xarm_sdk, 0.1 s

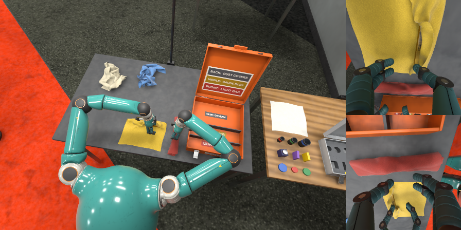R 439 -207 91, -1 17 -99, -100 1 1, 40, tips 0 -29 146, 12 28 147, -12 28 147. L 458 -67 64, 0 -18 -98, 100 -1 0, 40, tips 0 29 146, 12 -28 146, -12 -28 147. Base. Camera 21 -215 1124, 46 3 -89, 16 -99 5
right.set_servo_cartesian([439.0, -206.5, 91.2, 179.2, 9.6, -91.0])
right.set_gripper_position(269)
right.move_thumb(0.0, -28.8, 145.7)
right.move_index(11.5, 28.0, 146.8)
right.move_middle(-11.5, 28.4, 146.6)
left.set_servo_cartesian([457.8, -66.7, 63.7, 179.9, 10.6, 89.3])
left.set_gripper_position(268)
left.move_thumb(0.0, 29.1, 145.7)
left.move_index(11.5, -27.7, 146.3)
left.move_middle(-11.5, -27.8, 146.5)
base.move(0.0, 0.0, 0.0)

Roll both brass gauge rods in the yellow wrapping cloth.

right.set_servo_cartesian([455.4, -177.4, 89.7, 179.3, 9.6, -91.0])
right.move_thumb(0.0, -29.4, 145.8)
right.move_index(11.5, 28.1, 146.8)
right.move_middle(-11.5, 28.1, 146.7)
left.set_servo_cartesian([467.4, -39.7, 66.5, 180.0, 10.4, 89.3])
left.move_thumb(0.0, 28.8, 145.1)
left.move_index(11.5, -27.3, 146.2)
left.move_middle(-11.5, -27.4, 146.4)
base.move(0.2, 0.0, 0.0)
